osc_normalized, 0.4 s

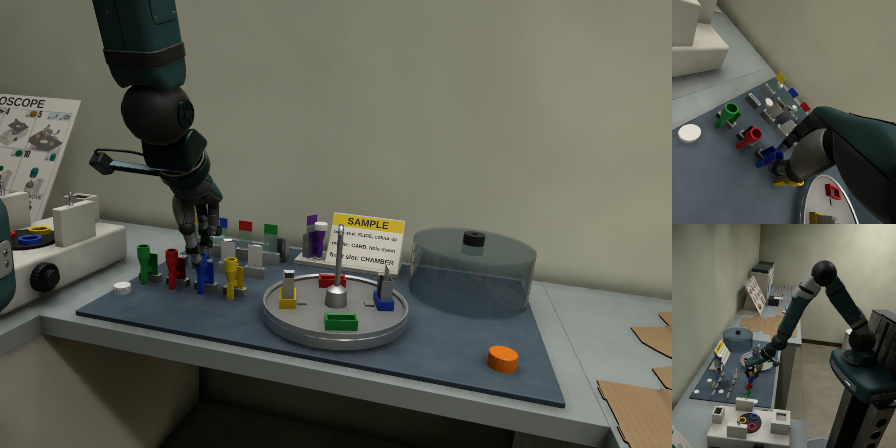R 508 -158 73, -2 -6 -100, 96 -28 0, 5, tips 15 33 125, 15 61 126, 7 44 67. Base. Camera -186 -270 313, 96 -12 -26, -10 -99 7

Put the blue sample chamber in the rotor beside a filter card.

[-0.002, -0.002, 0.028, 0.000, 0.000, 0.000, 1.00, 0.000, 0.000, 0.000, 0.000, 0.000, 0.000, 0.001, 0.007, -0.014, 0.000, 0.000, 0.000]
